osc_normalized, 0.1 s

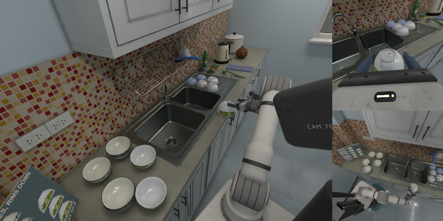R 442 -593 925, 92 -24 -31, -26 -97 -2, 90. Base. Camera -4 398 1630, 63 -50 -59, -67 -74 -8

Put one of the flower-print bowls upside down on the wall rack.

[0.051, -0.012, -0.029, 0.000, 0.000, 0.000, -0.63, 0.000, 0.000, 0.000]
